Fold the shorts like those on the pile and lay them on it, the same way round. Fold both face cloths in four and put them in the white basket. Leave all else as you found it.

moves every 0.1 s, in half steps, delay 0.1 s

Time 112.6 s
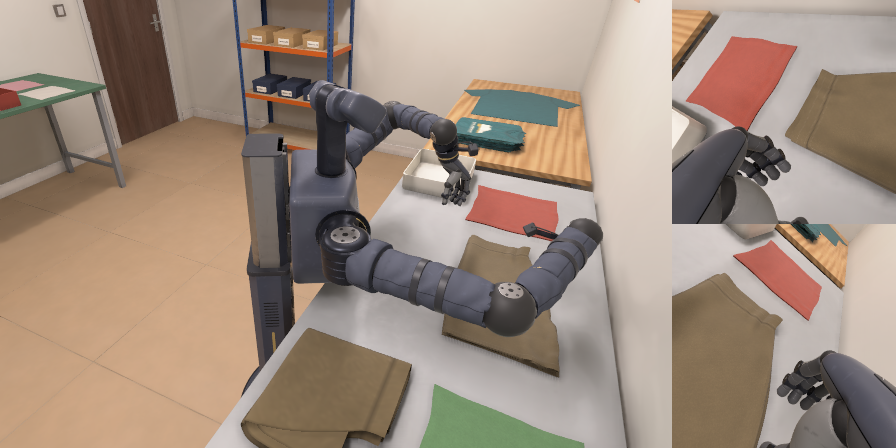C533 R641676462500600500540500592048t515515625i521578626m504578625r487578622l473580609e577632384 L591660530483596477420473447048t515485624i521422625m504422625r487422622l473420610e549614602

L510494524518484493500e496454485
L509494525515484493500e494462486
L509492525515484493500e493466490
L509492522514486491500e494468486
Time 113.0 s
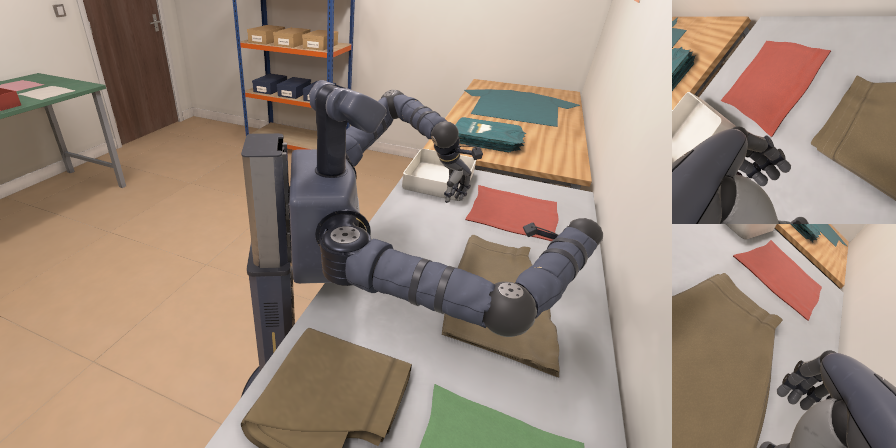C533 R641676462500600500540500592048t515515625i521578626m504578625r487578622l473580609e577632384 L594659535491599488426485435048t515485624i521422625m504422625r487422622l473420610e548606599

L507492521513488493500e494472489
L506492520511490494500e493474490
L505492518508490494500e493476490
L503492514507492496500e494482494
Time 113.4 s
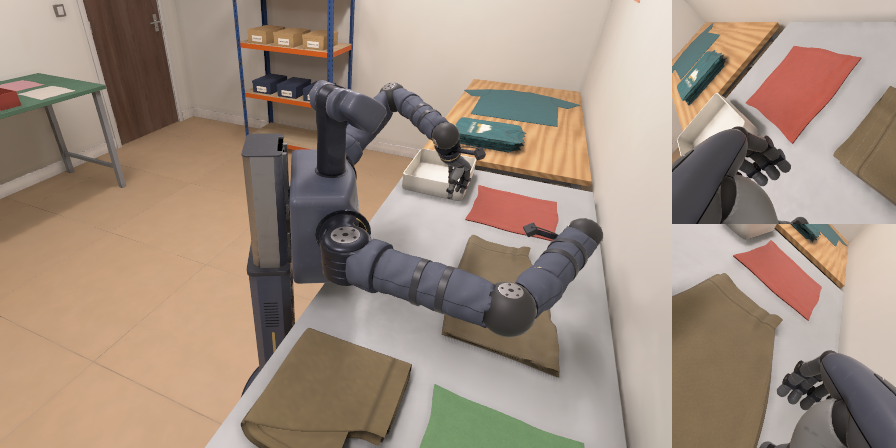C533 R641676462500600500540500592048t515515625i521578626m504578625r487578622l473580609e577632384 L596657540497600496431495427048t515485624i521422625m504422625r487422622l473420610e546600597

L503494511507494496500e497488494
L503496508e497492497
L501498504501498499500e497494497
Le499498499
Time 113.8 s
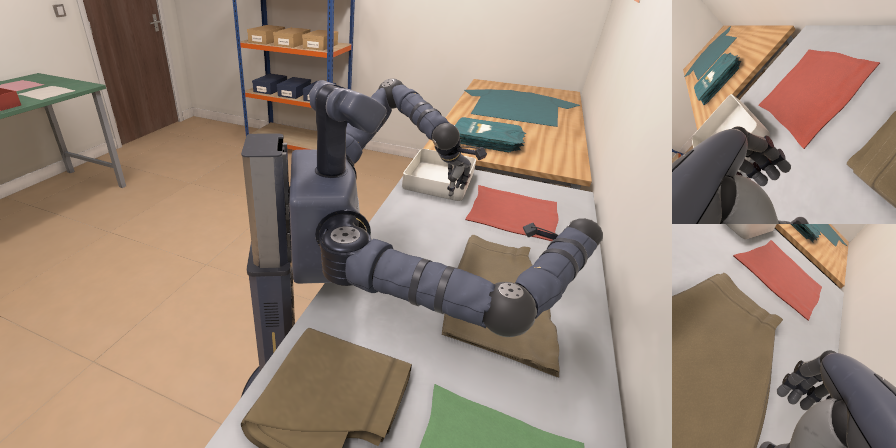C533 R641676462500600500540500592048t515515625i521578626m504578625r487578622l473580609e577632384 L596656543500600500434500425048t515485624i521422625m504422625r487422622l473420610e546598596

hold
hold
hold
R500506500 L498510468499496499500
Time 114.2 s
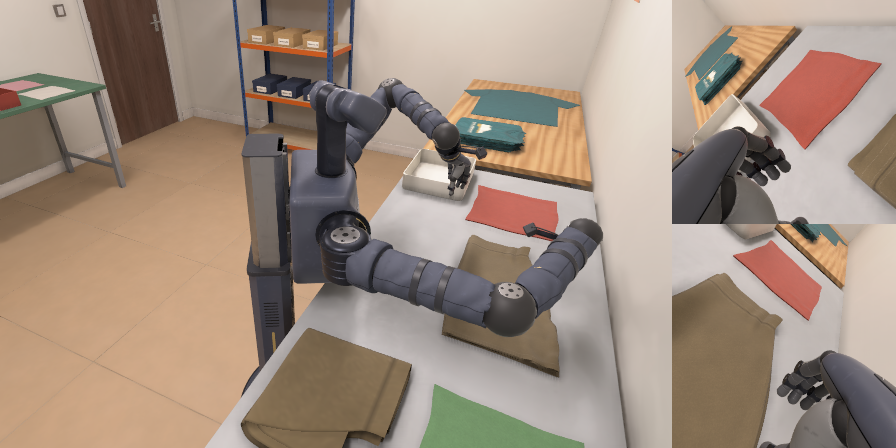C533 R641676462500600500540500592048t515515625i521578626m504578625r487578622l473580609e577632384 L596656543500600500435500424048t515485624i521422625m504422625r487422622l473420610e546598596

R500514500501500501500 L496522435500490497500
R501518496 L496528421500490497500
R501518496 L496528421499490499500
R499516499501500501500 L496526424497490497500e547492426
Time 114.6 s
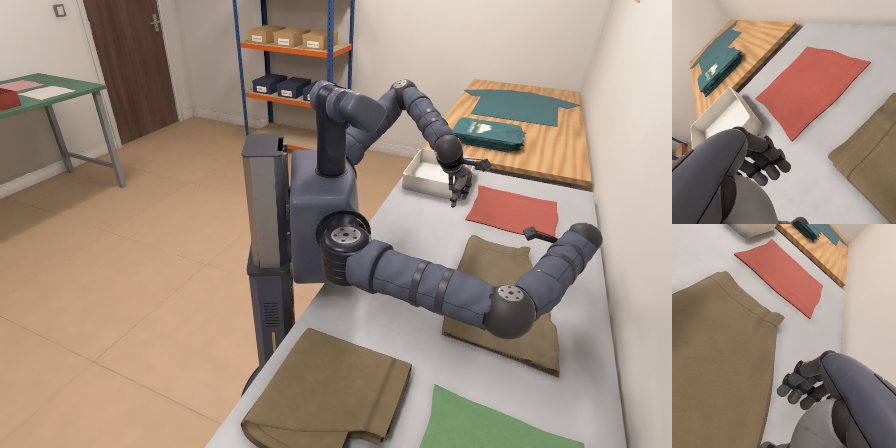C533 R642679461499600501540500592048t515515625i521578626m504578625r487578622l473580609e577634384 L596661528502600500440501420048t515485624i521422625m504422625r487422622l473420610e557596583

R499516501 L495526425497490497500e543490422
R500516497 L495526425497490497500e531480413
R500518497501502501500 L496528424497490497500e525482413
R500518497 L496526424497490497500e527496415
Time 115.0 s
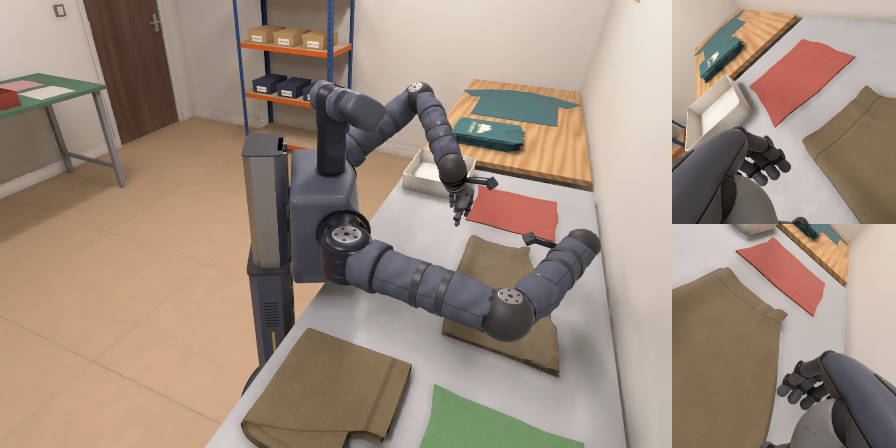C533 R641683461498600502540499592048t515515625i521578626m504578625r487578622l473580609e577636384 L595667511504600498447501415048t515485624i521422625m504422625r487422622l473420610e564593564

R500516500501500501500 L496526424499490499500e528510419
R500516500 L497526425497490497500e526516419
R500516500501500501500 L496528429497490497500e521518426
R500516497 L496532446499494499500e517520442
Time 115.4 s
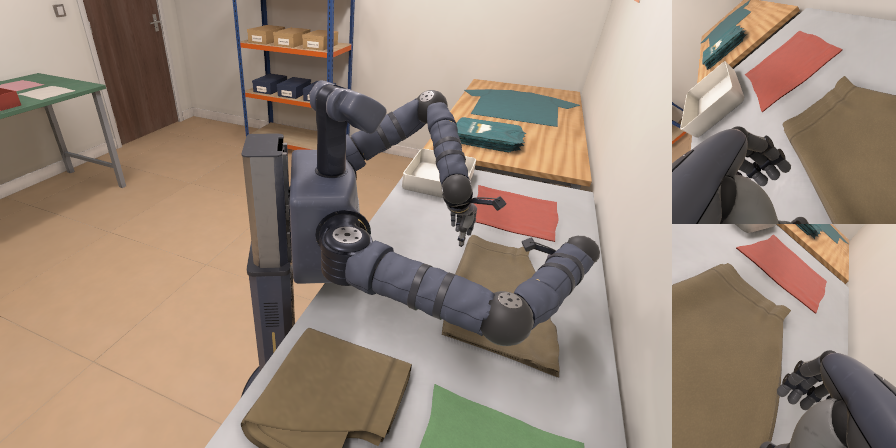C533 R641686461497600502540499591048t515515625i521578626m504578625r487578622l473580609e577638384 L594673495506600497454500411048t515485624i521422625m504422625r487422622l473420610e570596547

R500516497501500501500 L498538468500496500500e515524462
R501516499 L500540480e519538477
R501516501 L500540483500498500500e525552483
R500516500500502503500 L500542480501498499500e525556483
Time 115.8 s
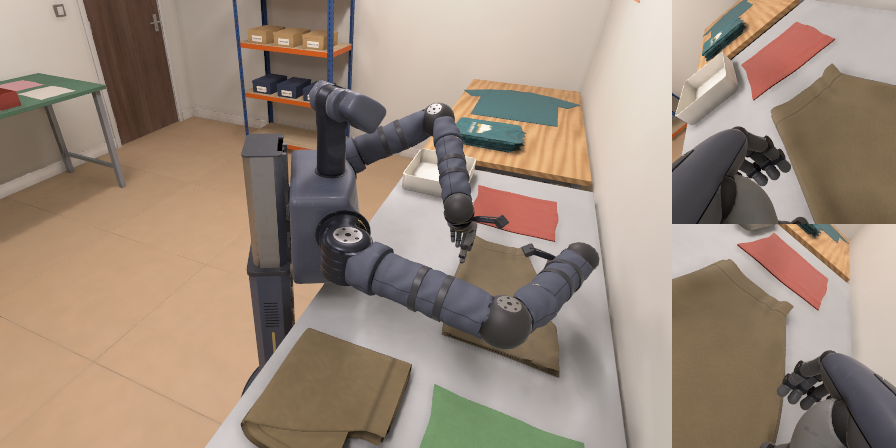C533 R642690461497600503540498591048t515515625i521578626m504578625r487578622l473580609e577640384 L594681489506600498456501410048t515485624i521422625m504422625r487422622l473420610e574604540

R499516499 L500542477501498499500e522558483
R499516499501500501500 L500540477501498499500e521564481
R499516499 L500540480501496499500e518562484
R501516499501500501500 L500542480e514560483
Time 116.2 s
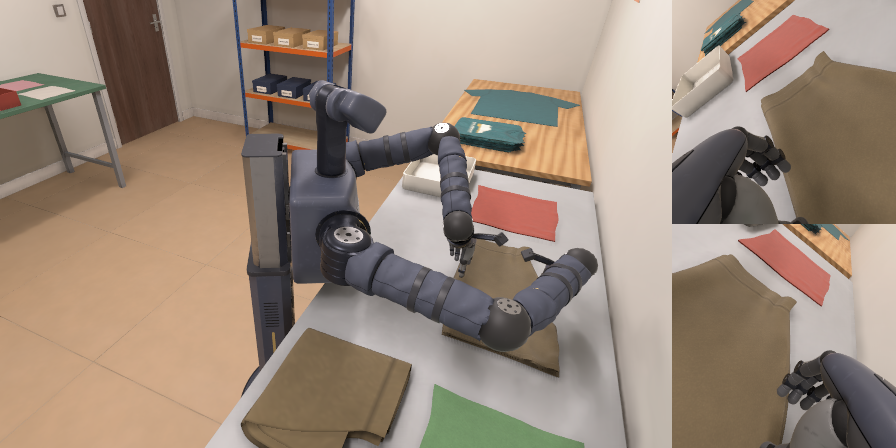C533 R641693460495600504541498591048t515515625i521578626m504578625r487578622l473580609e577641384 L594690484507600499458502409048t515485624i521422625m504422625r487422622l473420610e579617536

R501516499 L498538482e510554484
R500510500 L498524487499498499500e505536489
Le503516497
hold
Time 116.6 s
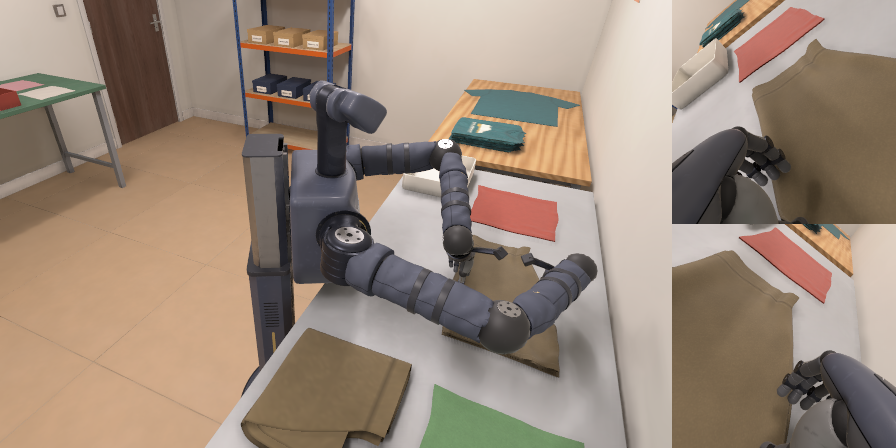C533 R642696460495600504541498591048t515515625i521578626m504578625r487578622l473580609e577642384 L594696481508600499459502409048t515485624i521422625m504422625r487422622l473420610e580625534

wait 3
R500500500
hold
hold
R501506501 L500506500
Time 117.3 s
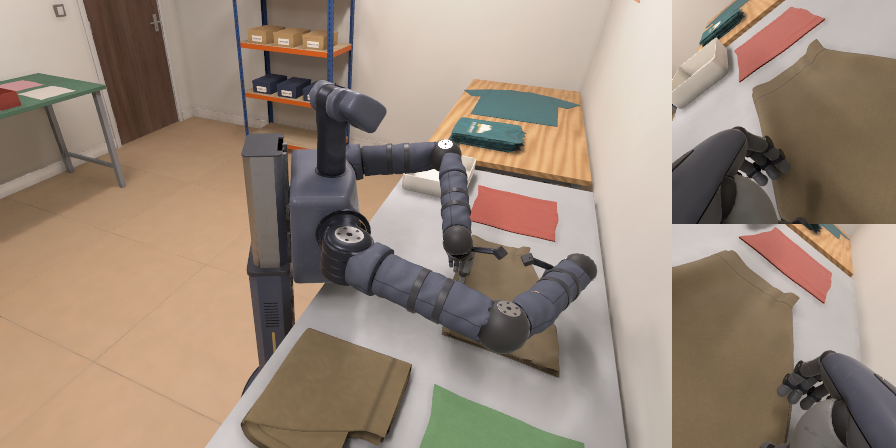C533 R642696460495600504541498591048t515515625i521578626m504578625r487578622l473580609e577642384 L594696482508600499459502409048t515485624i521422625m504422625r487422622l473420610e580625534

R501514501 L500514500e503522500
R500516500 L500516500e504532501
R500516500 L500516500e503528500
R500514500 L499516501e501526499
